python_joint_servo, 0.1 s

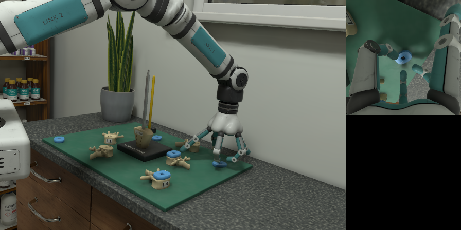R joints -1 52 71 0 56 108, 723 15 37, 0 0 -100, -29 -96 0, 43, tips 0 -30 133, 108 -35 133, 17 24 133, -17 24 133, -112 -36 129. Torso joints 728. Base. Camera 87 -687 391, 52 82 -24, 85 -51 10
arm.servo_j([-0.021, 0.909, 1.247, 0.000, 0.982, 1.889])
arm.gripper.move(0.043)
arm.move_thumb(0.000, -0.030, 0.133)
arm.move_index(0.108, -0.035, 0.133)
arm.move_middle(0.017, 0.024, 0.133)
arm.move_ring(-0.017, 0.024, 0.133)
arm.move_little(-0.112, -0.036, 0.129)
torso.move(0.728)
base.move(0.000, 0.000, 0.000)

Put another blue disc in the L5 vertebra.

arm.servo_j([-0.022, 0.912, 1.248, 0.000, 0.977, 1.889])
arm.move_index(0.112, -0.036, 0.130)
arm.move_middle(0.017, 0.023, 0.133)
arm.move_ring(-0.017, 0.023, 0.133)
arm.move_little(-0.112, -0.037, 0.129)
